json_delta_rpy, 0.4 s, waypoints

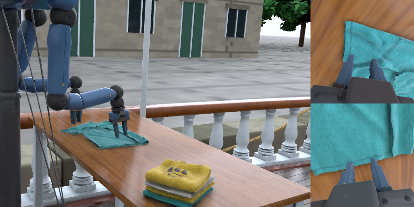R 408 -168 62, 16 -2 -99, 99 -5 16, 36. L 285 152 65, 5 3 -100, 87 49 6, 36. Base. Camera -476 -1854 612, 53 83 -20, 85 -53 6

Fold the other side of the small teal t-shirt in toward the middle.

{"right": {"position": {"x": -91.3, "y": 7.7, "z": -14.4}, "rotation": {"roll": 0.6, "pitch": 8.7, "yaw": 0.4}}, "left": {"position": {"x": -17.1, "y": 5.7, "z": -15.8}, "rotation": {"roll": -1.5, "pitch": 2.2, "yaw": -0.2}}}
